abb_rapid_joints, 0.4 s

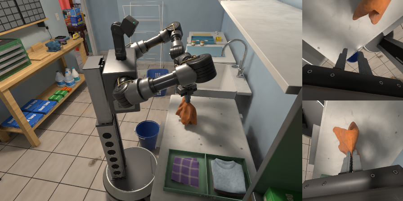R joints 115 17 -104 125 -71 8 91, 439 -101 1034, 14 5 -99, 94 30 15, 4. L joints 113 8 -104 118 -69 15 127, 417 54 1015, 1 0 -100, -95 -30 -1, 28. Torso joints 740. Base. Camera 148 -1001 1713, 5 81 -58, 99 -9 -4
T_ROB_R: MoveAbsJ [115.5,16.9,-103.8,125.1,-70.9,8.0,90.6], vmax, fine, tool0;
T_ROB_R: g_MoveTo 4.1;
T_ROB_L: MoveAbsJ [113.3,8.0,-104.5,117.9,-69.4,14.9,127.1], vmax, fine, tool0;
T_ROB_L: g_MoveTo 28.3;
Set_torso [740.2];
Set_base [0.0,0.0,0.0];

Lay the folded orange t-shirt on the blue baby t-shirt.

T_ROB_R: MoveAbsJ [117.2,17.3,-102.6,127.2,-71.5,8.1,92.4], vmax, fine, tool0;
T_ROB_R: g_MoveTo 0.0;
T_ROB_L: MoveAbsJ [113.3,8.0,-104.5,117.8,-69.4,15.0,127.0], vmax, fine, tool0;
